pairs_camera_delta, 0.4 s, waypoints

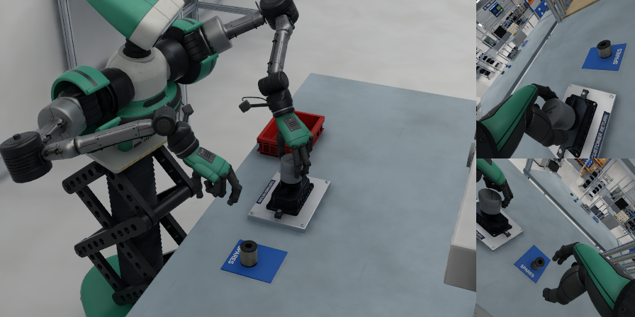R -52 86 1612, 1 83 55, 97 13 -21, 60, tips 15 9 124, 24 84 125, 6 84 125, -10 40 66, -21 39 60. L 140 19 1849, 3 83 56, -52 -46 72, 64, tips 15 -8 124, 24 -86 125, 6 -86 125, -10 -40 66, -21 -40 59. Base. Camera 1151, -2 -84 -55

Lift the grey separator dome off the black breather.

R: position x=+0 y=+0 z=-1 grip=-1 thumb thumb_x=+0 thumb_y=+0 thumb_z=+0 index index_x=+0 index_y=+0 index_z=+0 middle middle_x=+0 middle_y=+0 middle_z=+0 ring ring_x=+0 ring_y=+0 ring_z=+1 little little_x=+1 little_y=+0 little_z=+0 | L: position x=+1 y=+1 z=+0 rotation rx=+1.0 ry=+33.5 rz=+22.7 grip=-1 thumb thumb_x=+0 thumb_y=+0 thumb_z=+0 index index_x=+0 index_y=+0 index_z=+0 middle middle_x=+0 middle_y=-1 middle_z=+0 little little_x=+0 little_y=+0 little_z=+0 | base forward=+0 left=+0 turn_left=+0.0
